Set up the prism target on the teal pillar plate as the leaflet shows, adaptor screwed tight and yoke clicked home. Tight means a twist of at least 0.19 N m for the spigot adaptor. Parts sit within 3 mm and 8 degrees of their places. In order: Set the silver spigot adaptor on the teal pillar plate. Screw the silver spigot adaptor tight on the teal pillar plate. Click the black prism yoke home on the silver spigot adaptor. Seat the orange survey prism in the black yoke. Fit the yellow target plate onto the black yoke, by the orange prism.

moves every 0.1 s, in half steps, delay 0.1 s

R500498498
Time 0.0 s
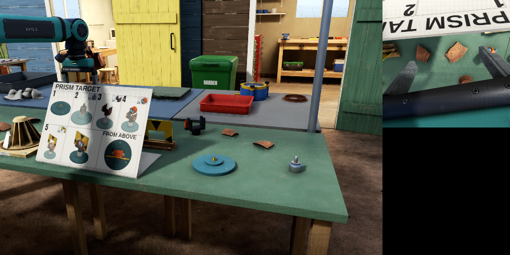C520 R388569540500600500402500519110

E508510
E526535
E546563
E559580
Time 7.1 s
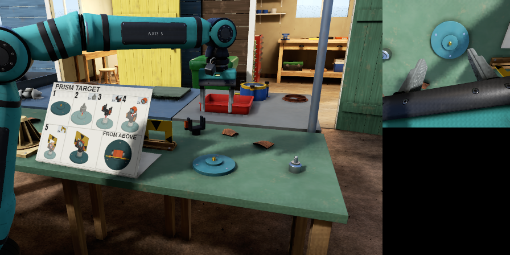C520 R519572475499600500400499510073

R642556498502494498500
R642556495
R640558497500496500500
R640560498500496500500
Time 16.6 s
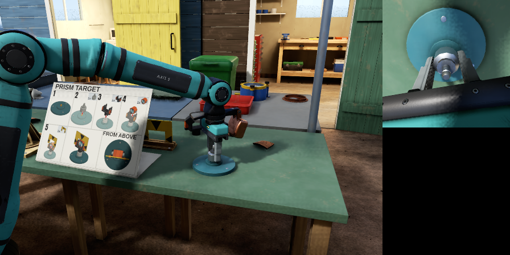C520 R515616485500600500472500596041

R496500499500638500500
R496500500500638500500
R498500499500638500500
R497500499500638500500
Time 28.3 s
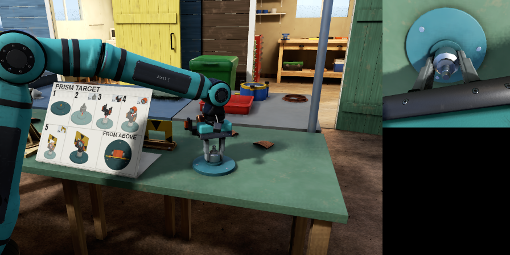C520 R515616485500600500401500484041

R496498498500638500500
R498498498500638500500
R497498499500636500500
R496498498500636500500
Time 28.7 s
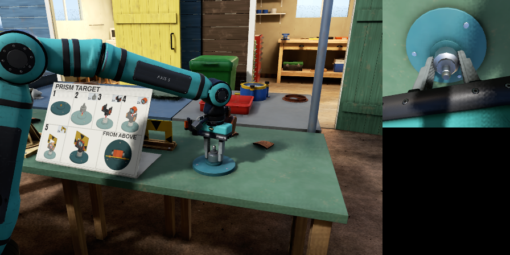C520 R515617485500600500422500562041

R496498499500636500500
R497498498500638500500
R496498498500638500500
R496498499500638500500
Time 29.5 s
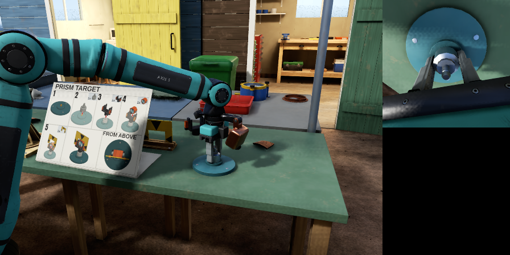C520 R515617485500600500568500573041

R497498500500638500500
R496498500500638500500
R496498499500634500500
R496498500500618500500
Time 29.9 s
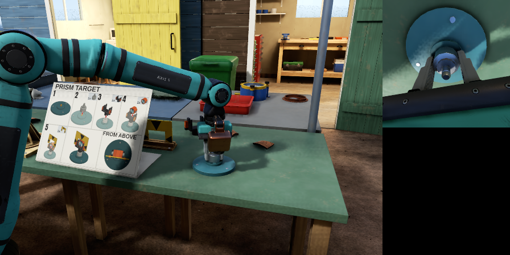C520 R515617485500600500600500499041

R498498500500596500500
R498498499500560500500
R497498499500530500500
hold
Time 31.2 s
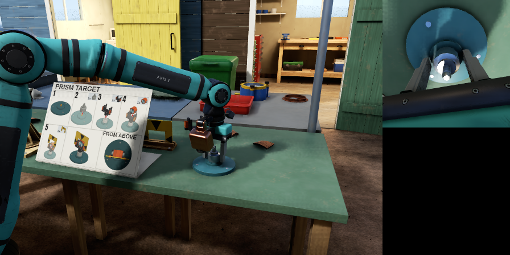C520 R515617485500600500585500448058

R497496499500394500500
R499496498500376500500
R498498498500366500500
R498498498500364500500
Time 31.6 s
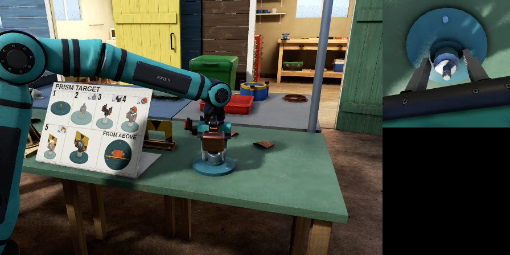C520 R515617485500600500600500499058

R498498500500364500500
R498496499501364498500
R498496499501362498500
R497496497501362499500
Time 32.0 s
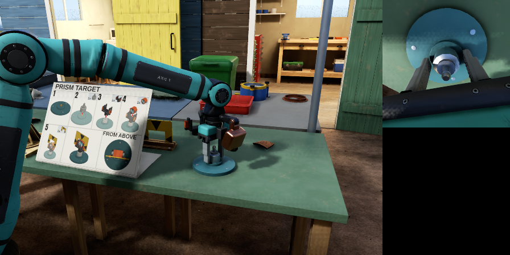C520 R515617485499600500569501573058

R498496497500364500500
R497498499500364500500
R498498498500364500500
R498498500500362500500
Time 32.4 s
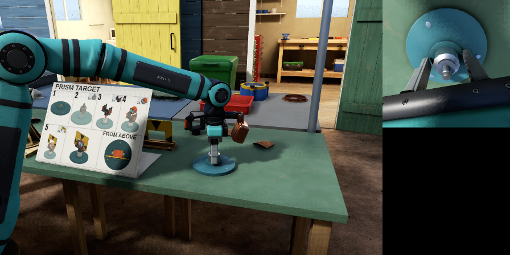C520 R515617485500600499493501600058

R498496499500362500500
R498496499500364500500
R498496499502364501500
R499496498501364502500
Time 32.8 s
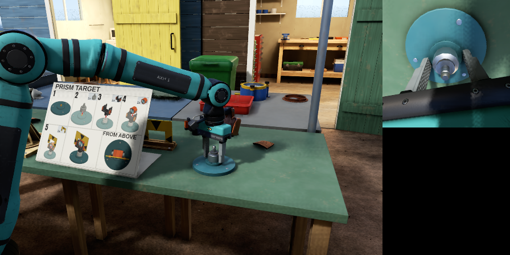C520 R515617485500600499422501562058

R499498498500362500500
R498498499500362500500
R498498498500364500500
R498496498500366500500
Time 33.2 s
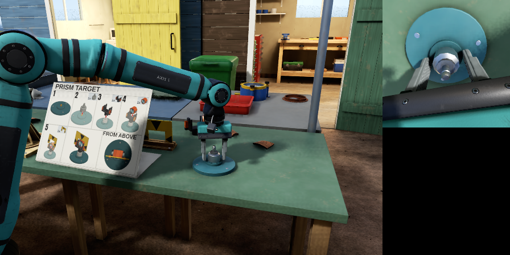C520 R515617485500600500401500484058

R498496499500382500500
R498496499500404500500
R499498499500440500500
R499498498500470500460
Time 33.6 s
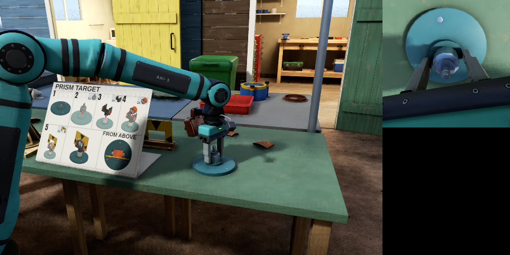C520 R515617485501600500437500423058

R497498499500490500460
R497496499500498500460
R497496499500500500490
R497496499500508500490
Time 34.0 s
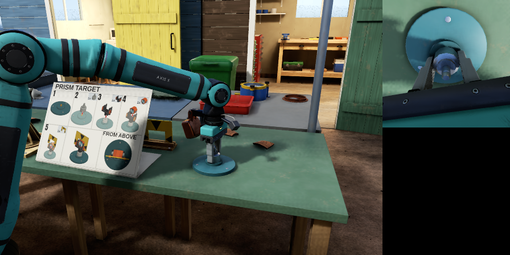C520 R515617485501600500448500415041

R497496499500538500490
R497496499500576500500
R497496500500606500500
R499496499500622500500
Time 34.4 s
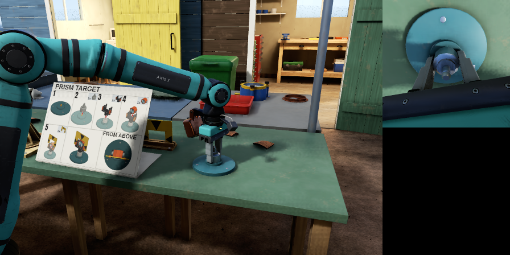C520 R515617485500600500432500427041

R497496498500630500500
R496496498500632500500
R496496499500634500500
R496496498500634500500
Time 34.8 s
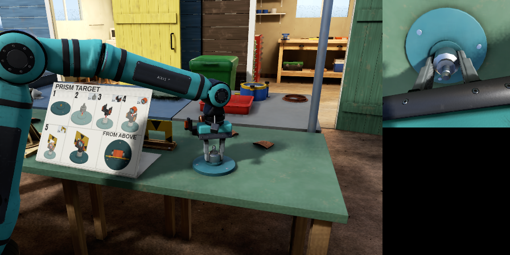C520 R515617485500600500400500493041

R498496498500634500500
R497496499500634500500
R497496499500632500500
R496496498500632500500
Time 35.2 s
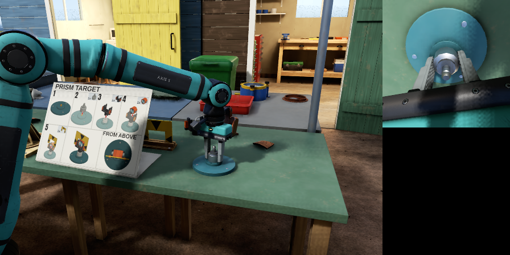C520 R515617485500600499426500568041

R496496499500632500500
R496496498500634500500
R496496499500634500500
R496496500500634500500
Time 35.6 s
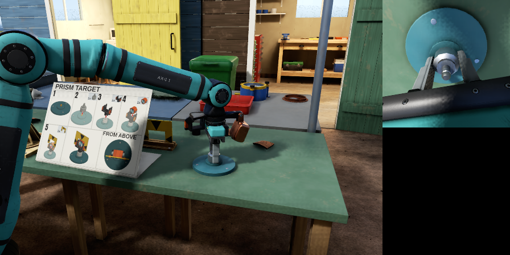C520 R515617485500600500497500600041

R496496499500634500500
R497496499500634500500
R497496499500634500500
R497496500500632500500
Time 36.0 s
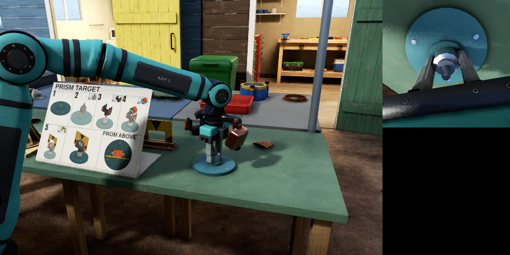C520 R515617485500600500570500571041

R496496499500632500500
R496496498500632500500
R496496499500630500500
R496496500500618500500
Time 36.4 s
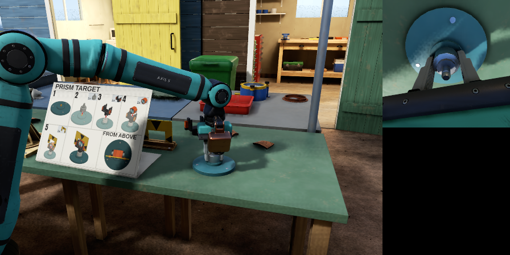C520 R515617485500600500600500499041

R498496498500598500500
R497496499500562500500
R497496499500532500500
hold
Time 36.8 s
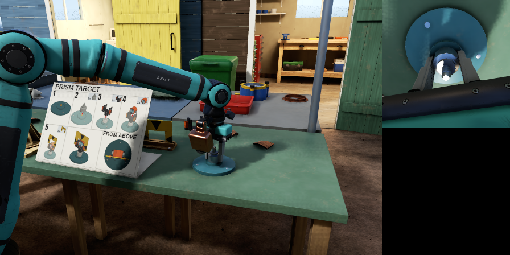C520 R515617485500600500582500443041

hold
hold
R497496500500506500532
hold
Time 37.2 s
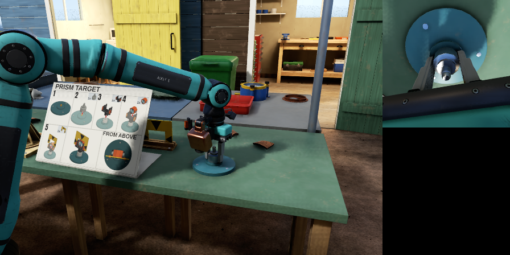C520 R515617485500600500581500441041

hold
hold
hold
hold
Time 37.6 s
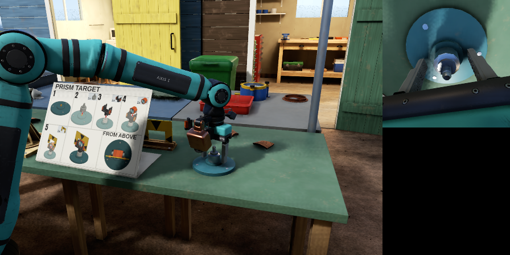C520 R515617485500600500579500439073

R498474497
R496448498
R497420500
R498410507500496500500
R493416533500484500500
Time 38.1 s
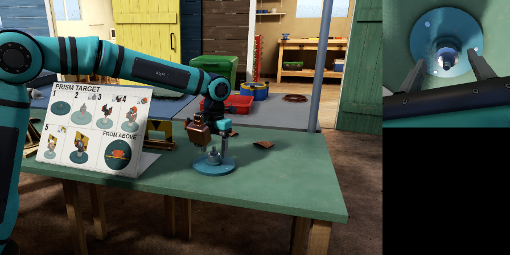C520 R515610485500600500579500439073

R487428568500472500526
R479444610500456500500
R474458635500446500500
R470468650500438500500
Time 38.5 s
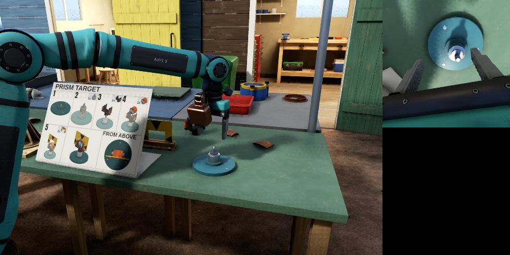C520 R513597495500600500587500451094

R470474655500436500500
R470480659502436499500
R470486659502436501500
R470490660502436502500
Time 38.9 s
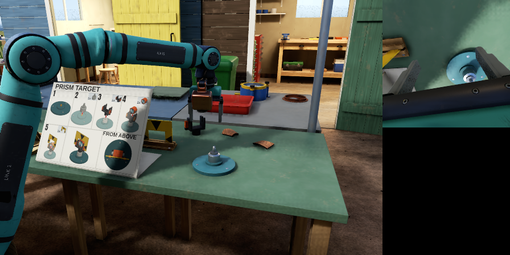C520 R508593522500600499599500486099

R469496657502436500500
R472504645502442500500
R474514628502448500500
R482522590502464500500
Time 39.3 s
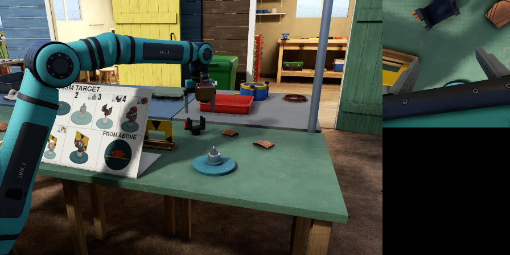C520 R503592549500600500597500524099

R488526555502478501500
R493518523501490498500
hold
hold
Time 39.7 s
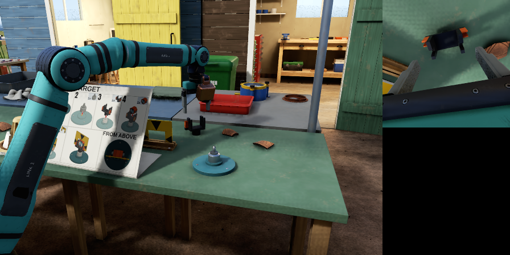C520 R501597562500600500591501541099

R498496499502500501500
hold
hold
hold
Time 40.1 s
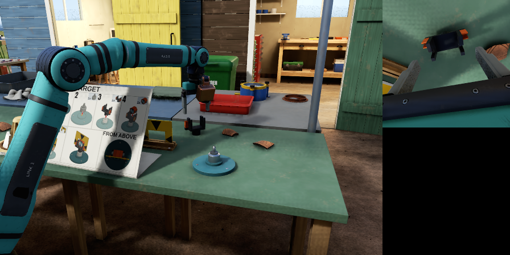C520 R501597562500600500591500541099

R496522498
R496546498
R496570498
R498574499
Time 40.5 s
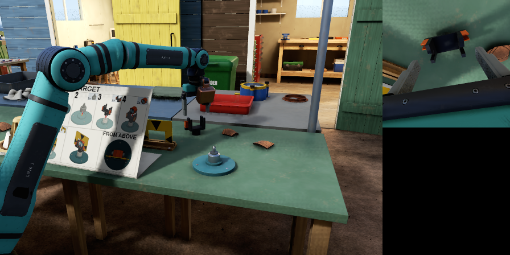C520 R501601562499600500591500541099

R497562497
R499542497
R497520497
hold
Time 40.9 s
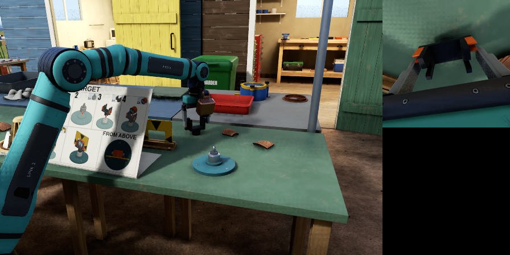C520 R501612562499600500591501541099

hold
R498496499500500500460
R498496499500500500460
R498496499500500500460
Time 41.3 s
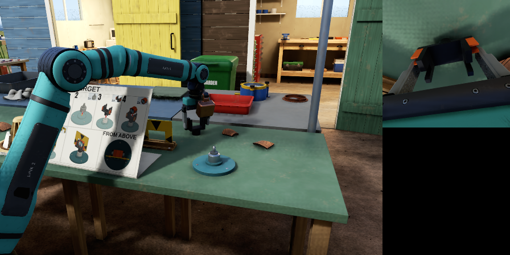C520 R501613562499600500591500541087

R498498499500500500460
R498498499501500498490
R498498499501500498490
R498498499500500500490
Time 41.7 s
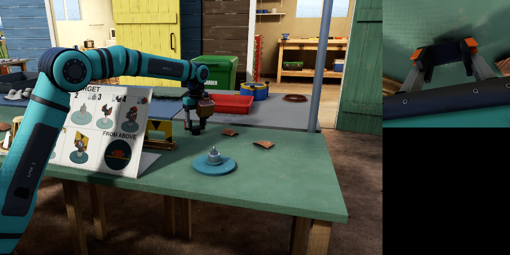C520 R501613562500600500591500541071

hold
hold
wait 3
R497480497
R499464493501494498500
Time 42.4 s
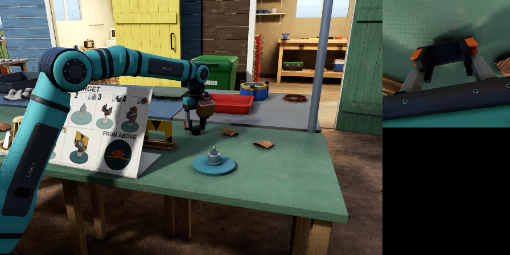C520 R501613562499600500591501541071

R502444472501476498500
R507436446500452500500
R514436420500430500500
R516442404500414500500
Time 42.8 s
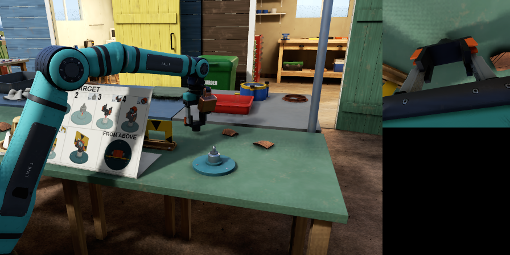C520 R502606558500600500585500552071

R517450397500406500500
R517456394499404499500
R518460393499404498500
R518462391500402500500
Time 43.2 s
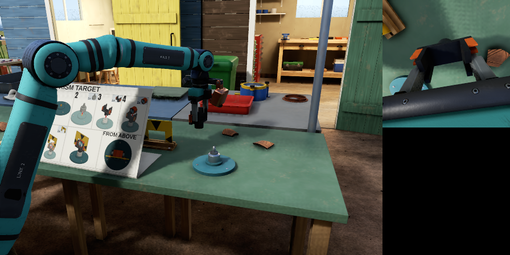C520 R505598541499600500546500589071

R517466392500402500500
R518466393500402500500
R516468393500402500500
R518470391500402500500
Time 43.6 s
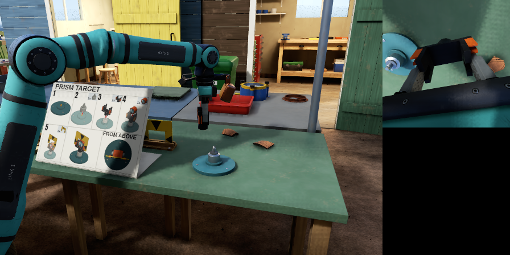C520 R508592523500600500489500599071

R518472393500402500500
R517476394500402500500
R516480397500406500500
R516486404500414500500
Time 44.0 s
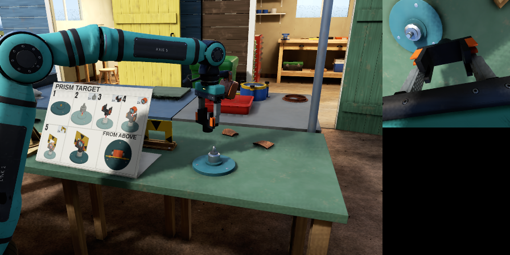C520 R512588504500600500435500576071

R513498416499424499500
R509510431499438498500
R505522454500458500500
R503526475500478500500
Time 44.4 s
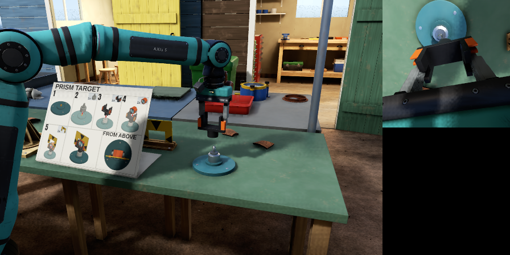C520 R515587489500600500408500538071

R501520491
hold
hold
hold
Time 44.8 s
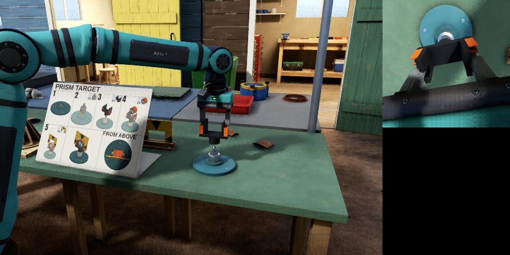C520 R515591486500600500404500529071

R497508497
R497518497
R497526497
R498528499
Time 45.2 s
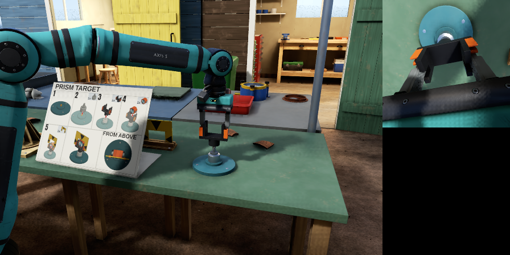C520 R515594486500600500404500529071

R498528499
R498528499
R498518499
R498508499
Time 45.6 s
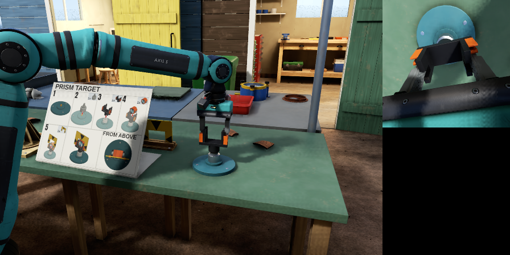C520 R515599486500600500404500529071

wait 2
R498508499
R498516499
R498524499
R498530501
hold
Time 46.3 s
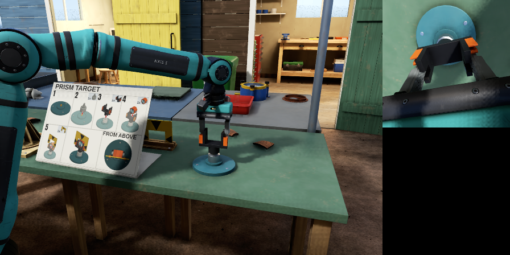C520 R515600486501600500404501529071

hold
R499520498
R499510498
R499502498
R498496499
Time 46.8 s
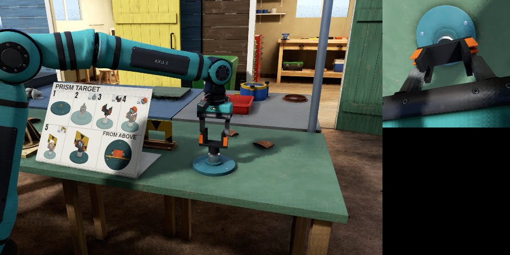C520 R515600486500600499404500529071

hold
R498496499
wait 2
R498482499
R498468499
R498464499
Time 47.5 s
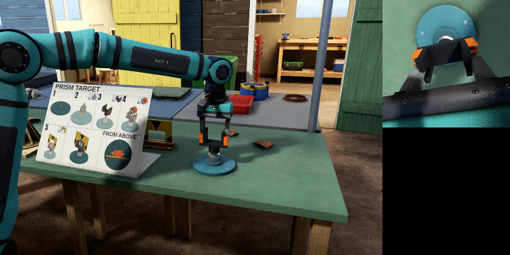C520 R515598486500600500404500529071

R498472499
R498494499
R498512499
R498524499
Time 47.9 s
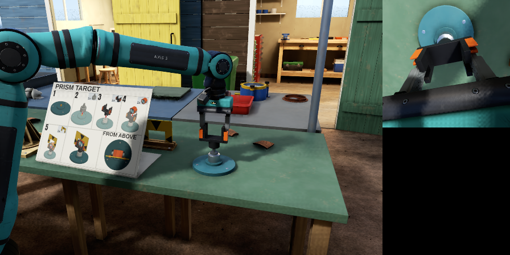C520 R515595486500600500404500529071

R498528499
R498526499
R498524499
R498526499
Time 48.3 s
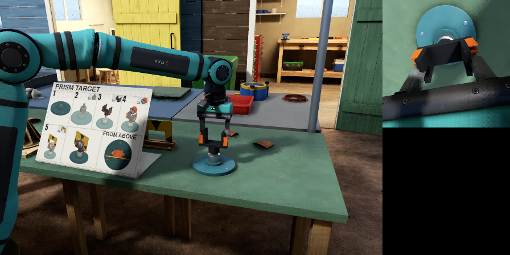C520 R515600486500600500404500529071

R500532500
R500534500
hold
hold
R498522499
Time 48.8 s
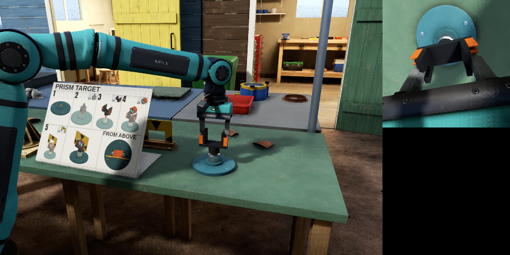C520 R515600486500600499404500529071

R498514499
R498506499
R498500499
R498496499
R498494499
hold
hold
R498494499500500500528
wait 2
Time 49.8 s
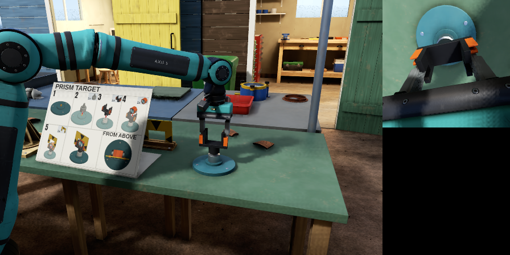C520 R515600486500600499404501529081

hold
hold
hold
R498474499
R498452501
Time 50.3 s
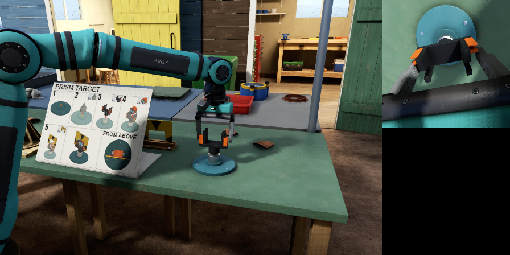C520 R515599486500600499404500529099

R495432504
R488430510500502500465
R466438538500508500500
R440452571500514500500
